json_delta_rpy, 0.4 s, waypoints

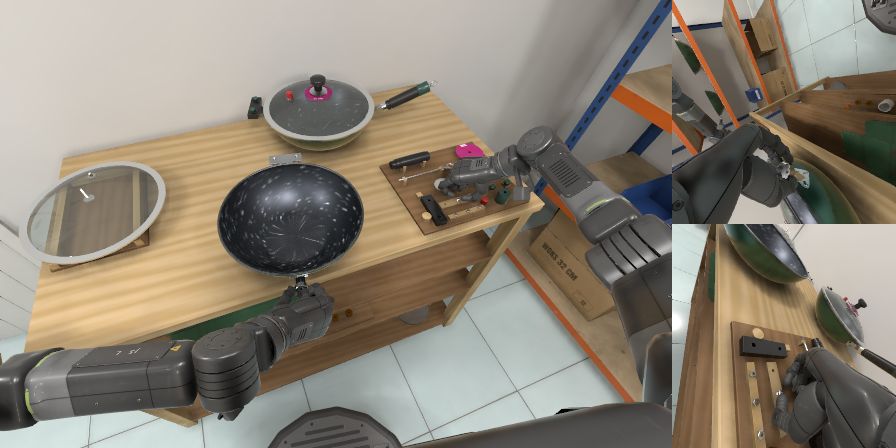R 563 -407 17, 12 -3 -99, 50 86 4, 5, tips 18 32 106, 18 62 108, 6 43 74, -10 40 66, -21 39 59. L 336 0 88, 88 0 -47, 18 92 34, 18, tips 16 -29 124, 24 -60 125, 4 -63 125, -10 -43 56, -22 -42 51. Base. Head -10 52. Camera 66 -15 631, 60 -11 -79, -17 -98 0

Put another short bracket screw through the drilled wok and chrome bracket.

{"right": {"position": {"x": 0.0, "y": 0.0, "z": -4.0}, "rotation": {"roll": 0.1, "pitch": 0.8, "yaw": -0.1}, "grip": 0.06, "thumb": {"thumb_x": 0.1, "thumb_y": -0.2, "thumb_z": 0.0}, "index": {"index_x": 0.0, "index_y": 0.1, "index_z": 0.0}, "middle": {"middle_x": 0.0, "middle_y": 0.0, "middle_z": 0.1}, "ring": {"ring_x": -0.1, "ring_y": 0.2, "ring_z": -0.5}, "little": {"little_x": 0.3, "little_y": 0.0, "little_z": 0.0}}, "left": {"position": {"x": 0.2, "y": 0.4, "z": 0.0}, "rotation": {"roll": 0.1, "pitch": 0.0, "yaw": -0.1}, "grip": 0.04, "thumb": {"thumb_x": -1.0, "thumb_y": -21.0, "thumb_z": -7.0}, "index": {"index_x": -1.0, "index_y": 5.2, "index_z": -1.7}, "middle": {"middle_x": 1.5, "middle_y": 15.3, "middle_z": -7.1}, "ring": {"ring_x": -0.4, "ring_y": -0.3, "ring_z": 0.6}, "little": {"little_x": 0.4, "little_y": 0.0, "little_z": 0.1}}, "base": {"forward": 0.4, "left": -0.6, "turn_left": 0.0}, "head": {"pan": -0.2, "tilt": -0.1}}
